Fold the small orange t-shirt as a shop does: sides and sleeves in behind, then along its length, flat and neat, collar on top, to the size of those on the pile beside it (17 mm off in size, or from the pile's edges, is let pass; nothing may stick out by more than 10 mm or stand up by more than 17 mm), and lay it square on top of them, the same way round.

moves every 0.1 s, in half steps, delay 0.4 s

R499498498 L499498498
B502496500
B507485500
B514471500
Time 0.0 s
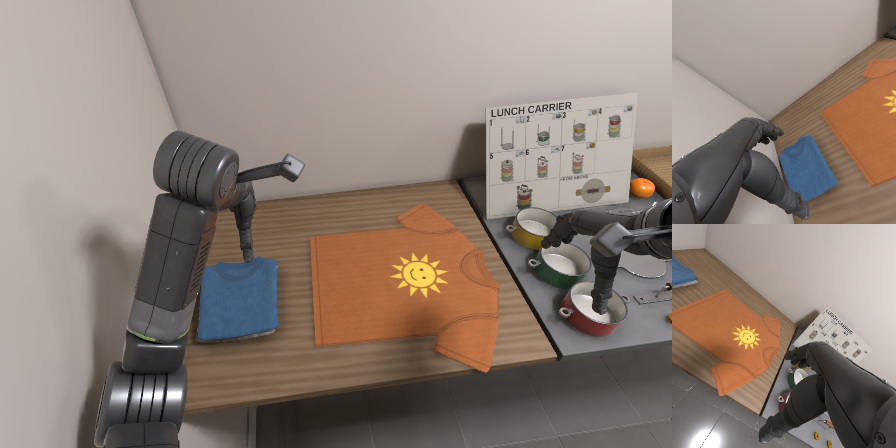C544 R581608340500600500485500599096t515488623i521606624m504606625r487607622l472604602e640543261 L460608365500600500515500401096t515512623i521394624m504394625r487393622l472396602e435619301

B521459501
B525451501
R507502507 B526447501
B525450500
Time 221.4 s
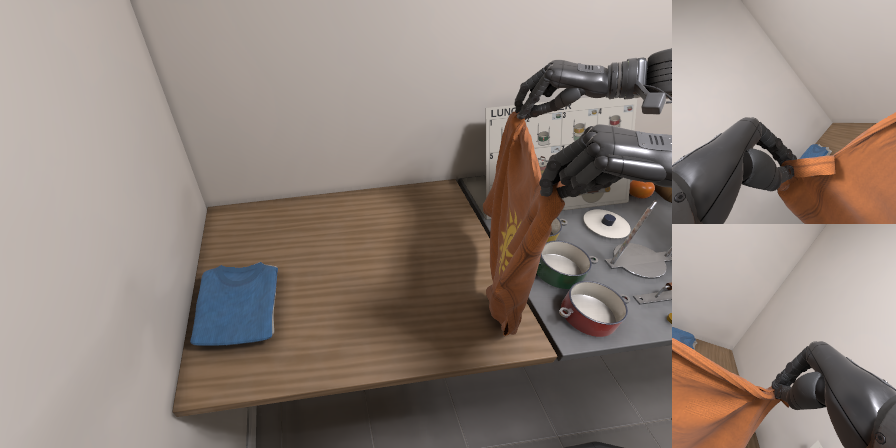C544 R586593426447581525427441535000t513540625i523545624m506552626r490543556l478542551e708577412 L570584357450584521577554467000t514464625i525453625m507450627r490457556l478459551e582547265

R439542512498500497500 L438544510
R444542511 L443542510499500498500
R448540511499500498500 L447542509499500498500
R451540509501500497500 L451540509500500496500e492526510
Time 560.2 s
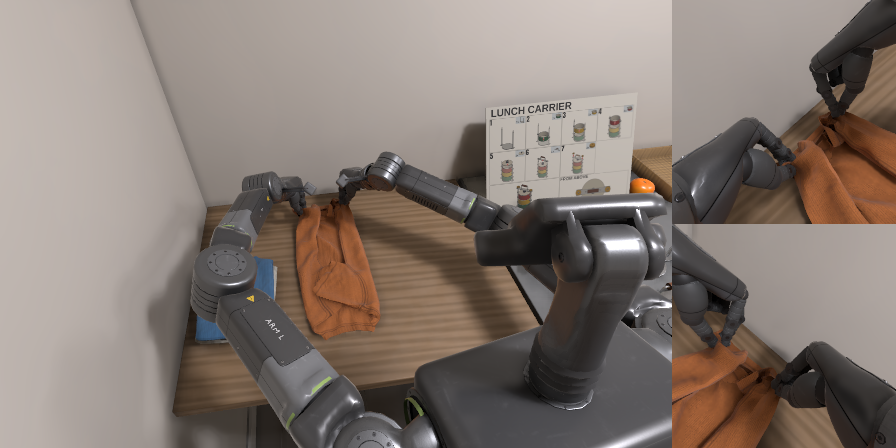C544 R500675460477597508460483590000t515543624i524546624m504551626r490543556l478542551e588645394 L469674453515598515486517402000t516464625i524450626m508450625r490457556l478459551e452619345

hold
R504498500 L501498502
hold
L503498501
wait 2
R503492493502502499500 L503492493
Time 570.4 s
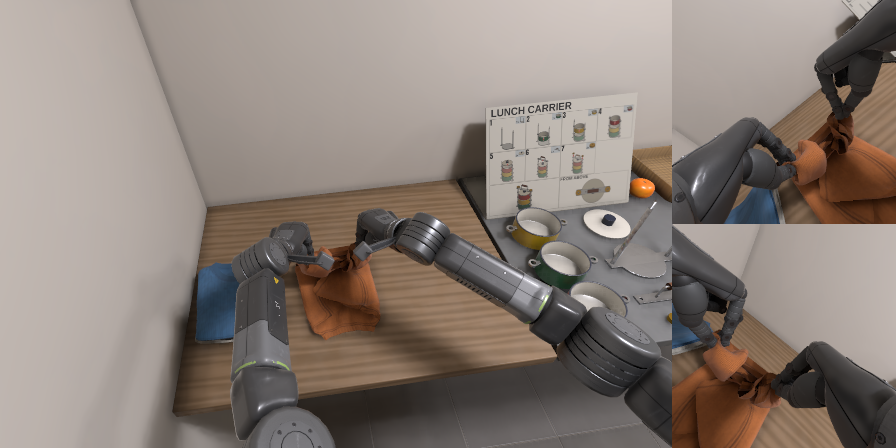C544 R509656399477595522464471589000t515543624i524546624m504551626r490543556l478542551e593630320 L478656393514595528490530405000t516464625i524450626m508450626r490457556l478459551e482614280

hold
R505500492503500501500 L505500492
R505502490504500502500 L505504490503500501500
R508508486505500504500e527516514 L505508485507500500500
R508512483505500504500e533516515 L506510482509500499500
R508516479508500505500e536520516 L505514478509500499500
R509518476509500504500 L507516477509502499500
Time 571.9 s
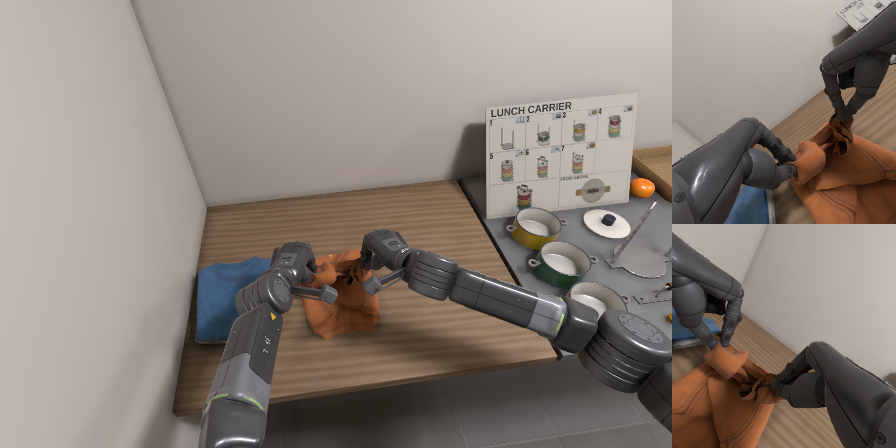C544 R511663391472590533467459585000t515543624i524546624m504551626r490543556l478542551e607641325 L480663386515591539490541409000t516464625i524450626m508449626r490457556l478459551e470613269

R506524482509500504500 L506522482511500498500
R504520483509500504500 L505520485509502499500
R505516485508500502500 L504516488509502499500
R505512490507500503500 L504512491506500499500
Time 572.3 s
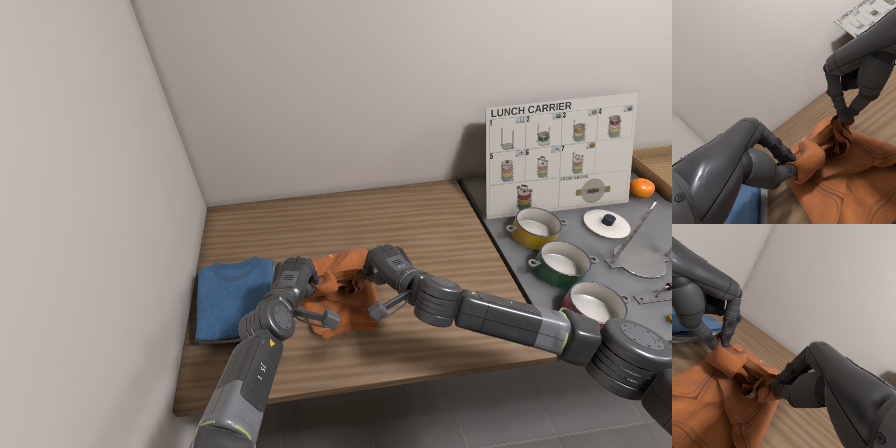C544 R512668387469586540468451581000t515543624i524546624m504551626r490543556l478542551e611648325 L480669382515587547490549413000t516464625i524450626m508449626r490457556l478459551e465618264

L505506492504500500500
hold
hold
L502496499
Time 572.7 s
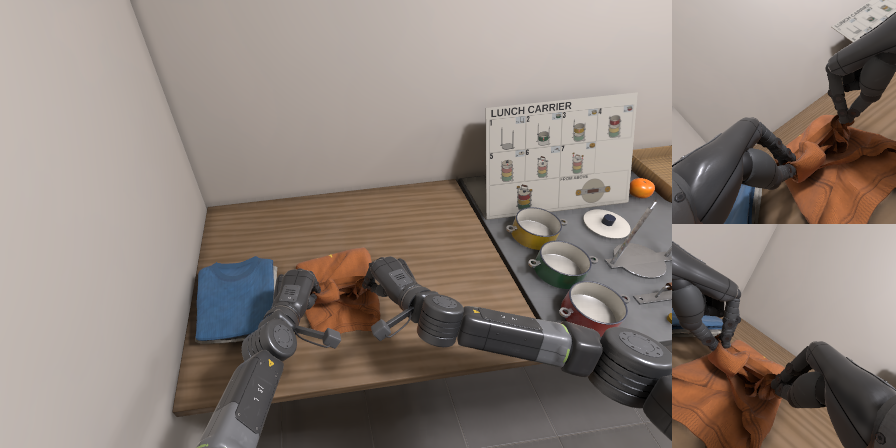C544 R513673385467583545469445578000t515543624i524546624m504551626r490543556l478542551e614653324 L481673380516584552490554417000t516464625i524450626m508449626r490457556l478459551e461625260

hold
hold
hold
hold
hold
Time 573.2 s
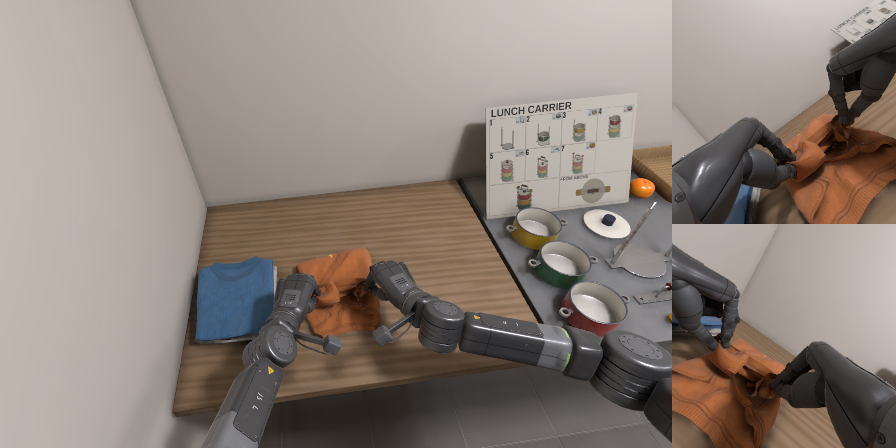C544 R513674384467582546469444577000t515543624i524546624m504551626r490543556l478542551e614654324 L481674379517582554491556418000t516464625i524450626m508449626r490457556l478459551e461627259

R504496495 L503496501
R502492492 L504496502
R503490489 L505498504
R503490486501500502500 L503498505502498499500
R503492486 L503498505
R505494485 L503498505
R502494485503500501500e501496502 L503498505503500501500
R502496485
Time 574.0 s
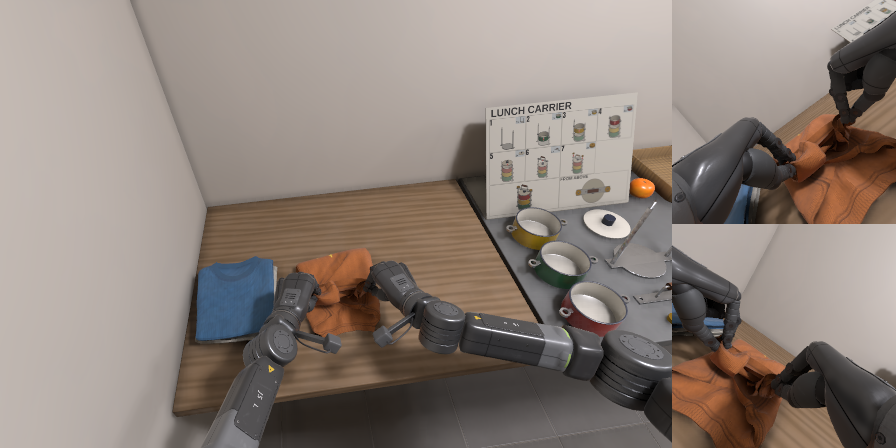C544 R513673383467582546469444577000t515543624i524546624m504551626r490543556l478542551e615654324 L481674380517582554491556418000t516464625i524450626m508449626r490457556l478459551e461627260

R503498486 L503500501
R504500488 L502502499
R504508491503500501500 L503508498503500501500
R505516492 L503510498
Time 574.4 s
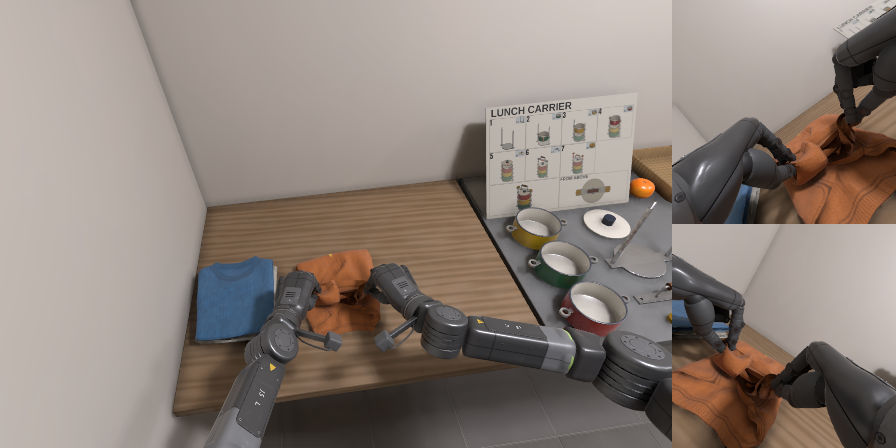C544 R513672381466582547470443577000t515543624i524546624m504551626r490543556l478542551e616655324 L481674381517582555492557418000t516464625i524450626m508449626r490457556l478459551e462629260

R503522493 L503512498
R503520493 L501512497
R501518494 L503510498502500499500
R502516496501500502500 L502508496
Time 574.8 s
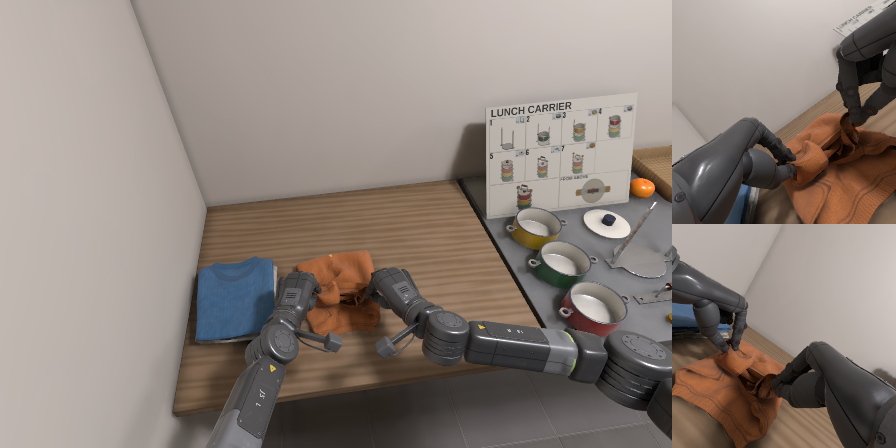C544 R513673379466581548470442576000t515543624i524546624m504551626r490543556l478542551e616655324 L481675382517581556491558419000t516464625i524450626m508449626r490457556l478459551e462631260

hold
hold
L504498500
hold
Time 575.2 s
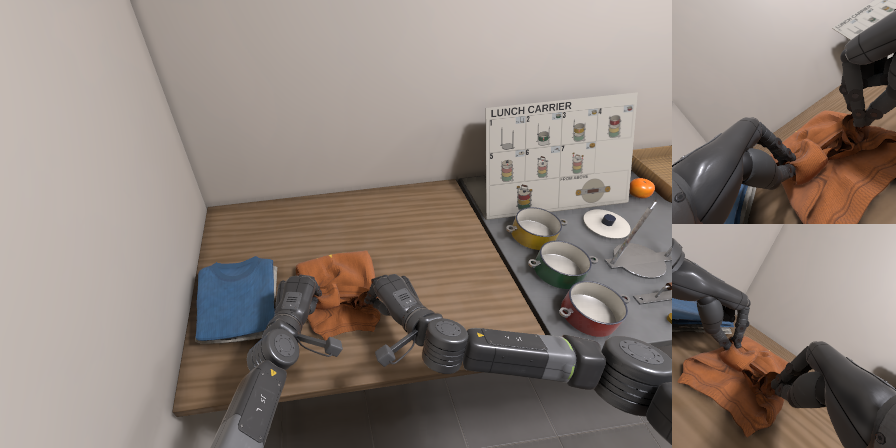C544 R514677378466580549470442575000t515543624i524546624m504551626r490543556l478542551e616658323 L481678381517581557491558419000t516464625i524450626m508449626r490457556l478459551e462634260

hold
hold
hold
hold
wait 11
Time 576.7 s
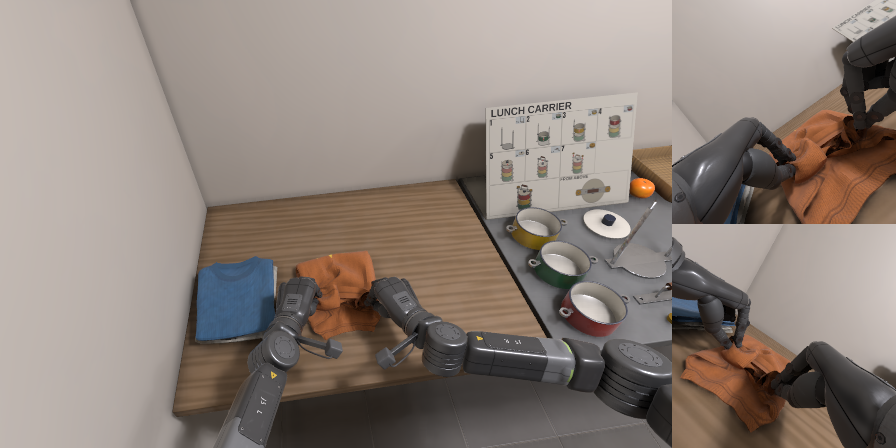C544 R514678378465580549470441575000t515543624i524546624m504551626r490543556l478542551e617659323 L481679381517580557492559419000t516464625i524450626m508449626r490457556l478459551e462635260

hold
Rt503520491i497494497
Rt502511495i498499499m501495496r500499502l500499501 Lt501484494i498504498m498504497r500501502l500501501
R502496499499500498500t501495499i500511502m502508499r500499503l501498505 L502496499498500501500t500499498i500491500m499492499r500501503l501502505
R503494501t500484500i501520502m502517500r500498508 L502494499t500510499i500483500m500484499r500502508l501503506
R503494501497500499500t500481501i501519502m501517500r500498507 L503492501498500501500t500513500i500483499m499483500r500501505l500501507
R503494501497500499500t500485501i500515500m500512500 L503492501498500501500i500486499l500500504
R503494501497500499500t500494500i499508499m500504500r500499503l500500502 L503492501497500502500t500505500i500495499m499496500r500500502l500500503
R503492501497500499500r500500502 L503494498i500499500
R502494499497500499500 L504494500497500502500m500501500r500500502
R502494499497500499500l500500502 L504492500r500500502
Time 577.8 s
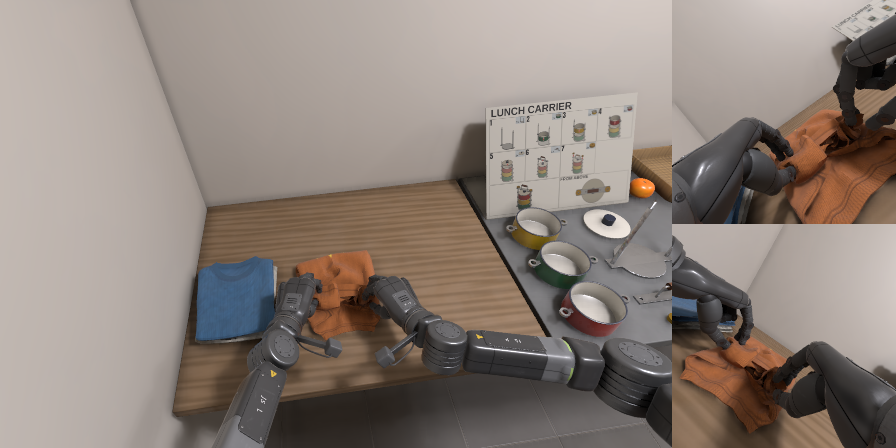C544 R514678378466581548470442576017t515531624i525561627m506565625r490541563l478540556e616658323 L481679381517581556492558419019t515470624i524436626m507436625r490459562l479461557e462634260

L503492501497500499500i500501500
R503494501497500499500 L502494499497500499500
Rl501499501 L502494499
L502494499498500501500
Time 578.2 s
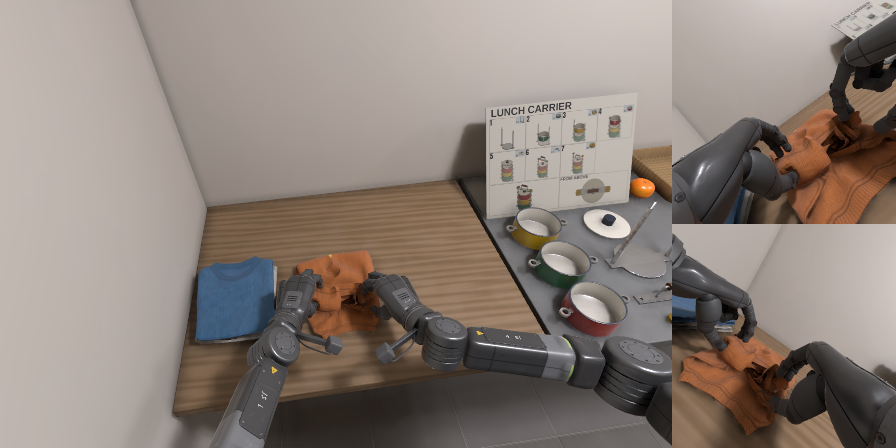C544 R514678378466582547469444577028t515525624i524568626m506569625r490540566l478540558e616657323 L481678382516582555491556418029t515475624i524431625m506431625r490459564l479461560e462631261

R502496499
hold
hold
hold
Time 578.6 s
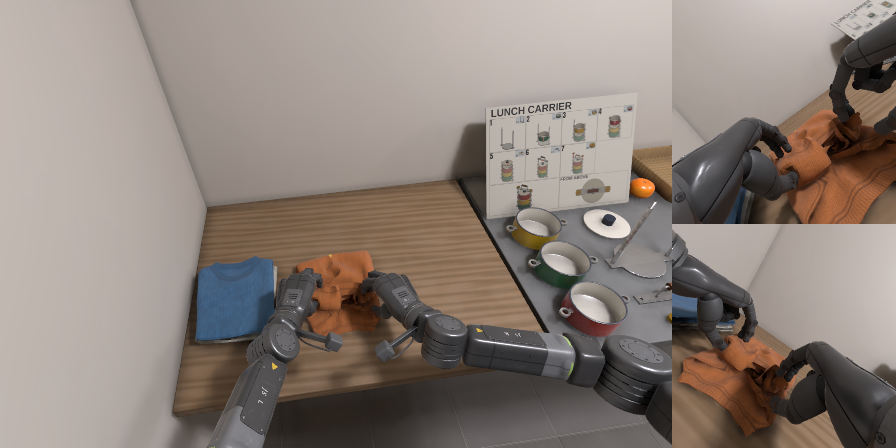C544 R514677378467583545469445578029t515525624i524568626m506569625r490540566l478540559e616657324 L481677382516583553491555417028t515475624i524432625m506432625r490459566l479461560e463630262

hold
L503496498
hold
L503496498
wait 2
R503498501499500498500t500503500i500497500m500497500 L502494496t500497500i500503500m500503500
R503498501496500498500t500505499i500497499m500498499 L503490493498500501500i500501500m500502500
R503496501493500497500t500502500i500497500m500498500 L505488492494502501500t500489498i499505499m500505499r500500498l500499498
R503496501492500498500t500504499i500497499m500498499 L505486492491502501500t501482495i499508498m500508497r500500497l501500497
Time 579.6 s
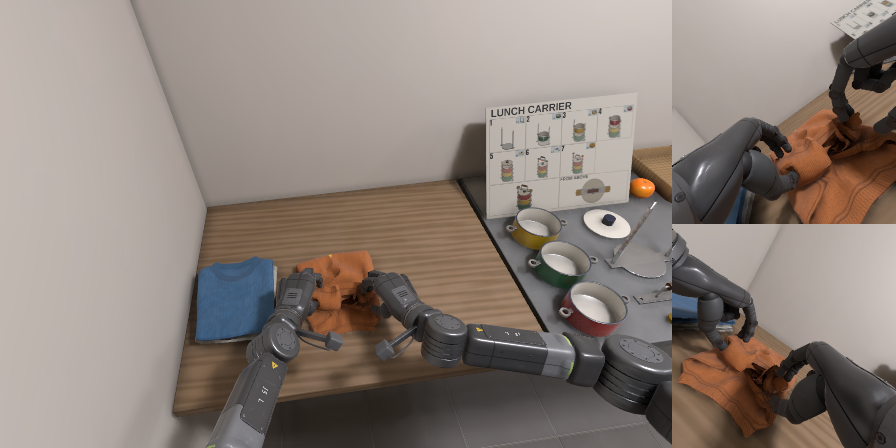C544 R513677378467583545469445578029t515525624i524568626m506569625r490540566l479539560e616657324 L481677382516583553491554417028t515475624i524432625m506432625r490459566l479461560e463629262

R503496501491500496500t501510498i499495499m500495499r500500497l500500498 L506484494491500501500t501482495i499509498m500509497l501499497
R504498502491500496500t500501500i500499500m500499500r500500499l500500499 L502482496489500502500r500500497l501499497
R504498502491500496500t501506498i500497499m500497499r500500498l500500499 L502478499485500502500t500497500i500503500m500503500r500500497
R506498501488502496500t499494502i501503501m500502501r500500502l500500501 L498474504480500503500t500501500i500501500m500501500l500500498
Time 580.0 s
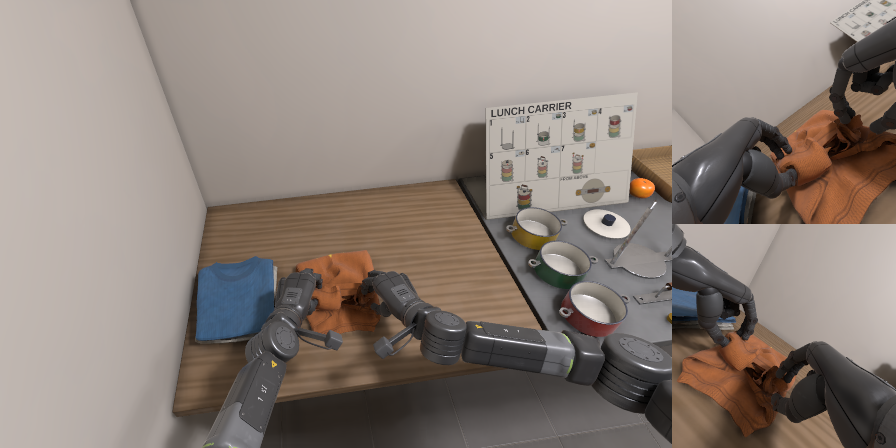C544 R514677379468585543468448579023t515528624i524565625m506566625r490540566l479539560e615656324 L482676381516585551490552415018t515468623i523435625m506436625r490459565l478461559e463627262

R504496502488500496500 L499470510478500502500t500502501m500501501r500500497l500500498
R504496502488500496500 L497470514477502500500t499502501l500500498
R505500504491500496500t500498500 L496478517478502499500t499503502i500500501m500500501r499499498l500499498
R504500502493500497500e494486501 L496486517481500500500i500499501r499499500l500499500
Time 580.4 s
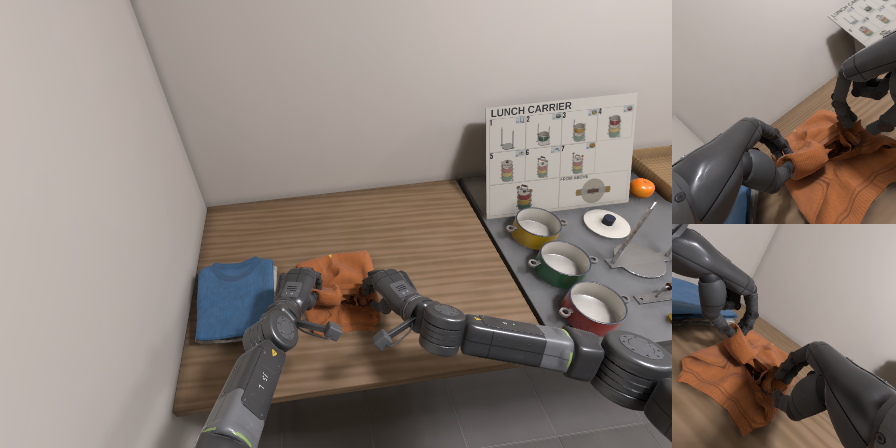C544 R514677379470588538467453582015t515533623i523562625m506564624r490540565l479539558e615654324 L481674380516588545490547412004t516460621i523440624m506440623r490459561l479460556e464619264

R503500501493500497500e495488503 L499494517484500501500r500499502l500500501
R503498501494500499500 L499496517488500500500i500501500m500501500r500500503l500501502
R504500500494500499500 L501502516491500501500l501501503
R503498501 L498500515494500501500r500501502
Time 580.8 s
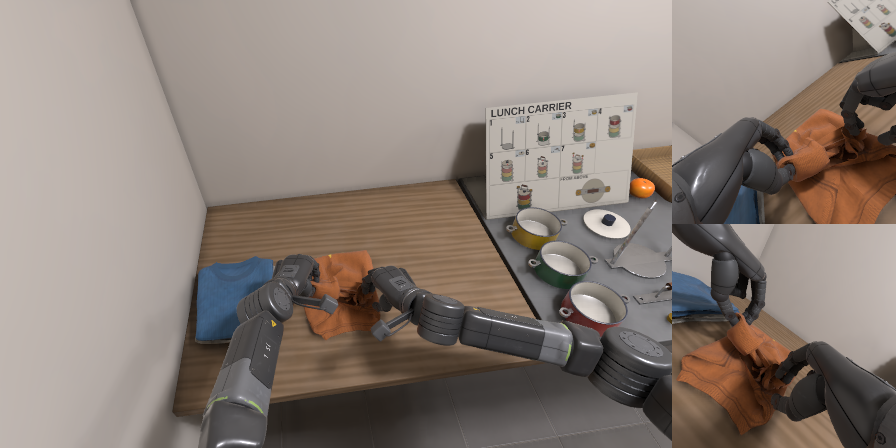C544 R514677379473591531466461586022t515528625i524565625m506565625r490540566l478539559e613652324 L480669383516594530489532406009t515464624i523440625m506440625r490459558l479459553e471613269

R502498499497500499500 L500502512496500500500r500501502
L500502507497500499500l500500501
L502500503r500500502l500500501
Ll500500501
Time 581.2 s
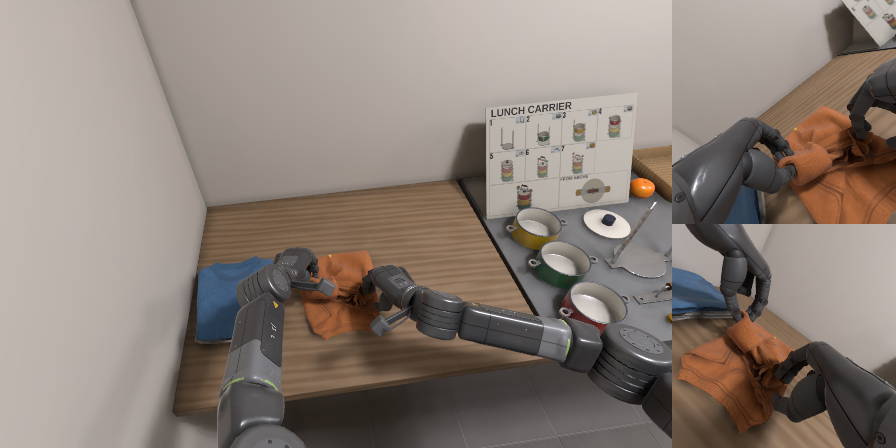C544 R515678380474593527465465587022t515528624i524565625m506565625r490540566l478539559e613651325 L480669386516596523489524404010t515465624i523441625m506441625r490459561l479460556e477615276

Lt500501500
Ll500500501
hold
Lt500499500
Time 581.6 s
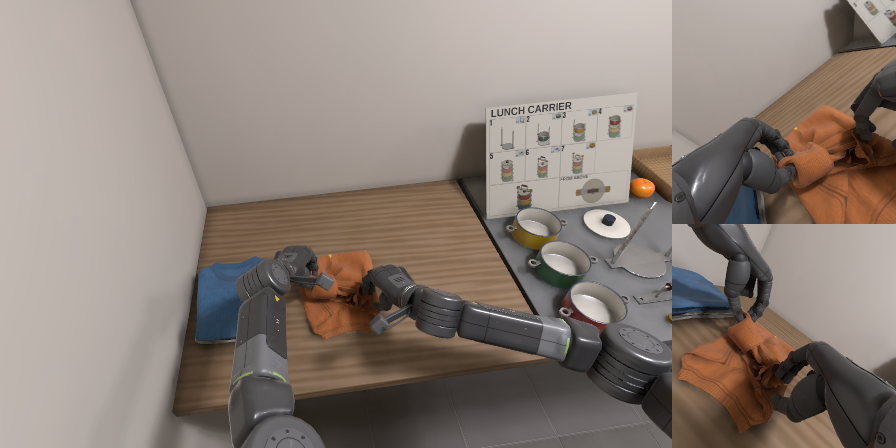C544 R514678380475593526465466587022t515528624i524565625m506565625r490540566l478539559e612650325 L479670388517596521489523403010t515465624i523441625m506441625r490460563l479460557e480617279

L502496496t500499500
L504498491
L505500485
L505504481
L506506480
L505510478
L507512477
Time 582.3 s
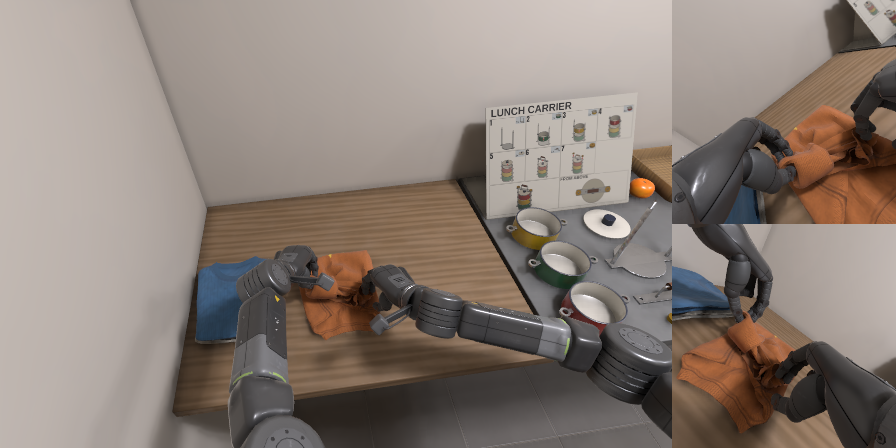C544 R514678380475593526465466587022t515528624i524565625m506565625r490540566l478539559e612650325 L479670388517596521489523403010t515466624i523441625m506441625r490459564l478460558e480617278

L507514477
L505514481
L503512486
L504510491
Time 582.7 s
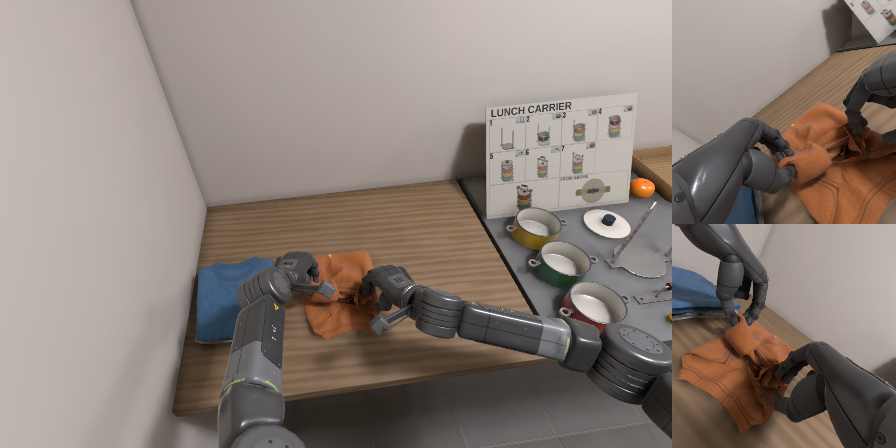C544 R514678380475593526465466587022t515528624i524565625m506565625r490540566l478539559e612650325 L480672384516596521489523403010t515466624i523441625m506441625r490459564l478460558e476615275

hold
hold
hold
hold
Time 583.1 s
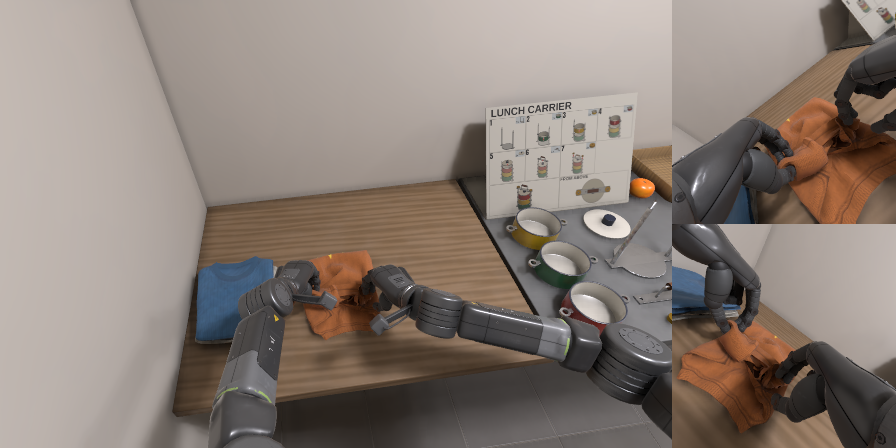C544 R514678380475593526465466587022t515528624i524565625m506565625r490540566l478539559e612650325 L480675381517596521489523403010t515466624i523441625m506441625r490459564l478460558e473614273

R503498498 Lt500502500i501498501m500498501r500500501
L503496498t500509500i501491501m500491501l501501501
Lt500515500i501484500m500484500r500500501
Lt500515500i500485500m500484500r500500501
hold
Lm500496500
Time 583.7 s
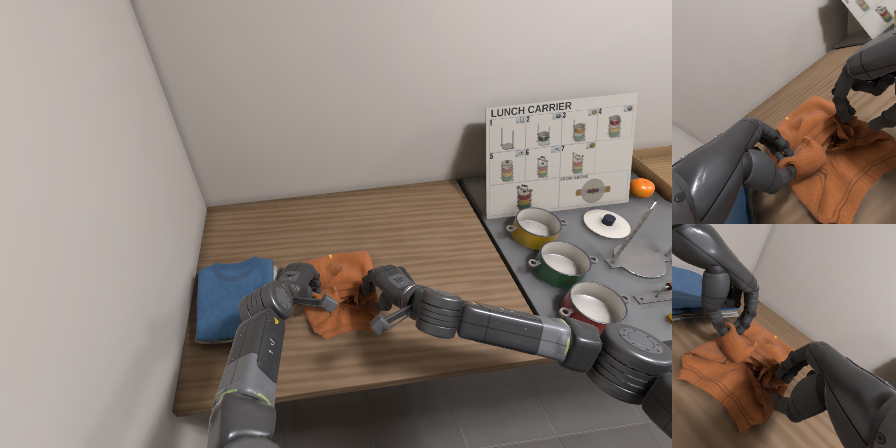C544 R515678380475593527465466587022t515528624i524565625m506565625r490540566l478539559e612650325 L480676380517596521489523403012t515467624i524440625m506440625r490459565l478460558e473614272

hold
hold
hold
hold
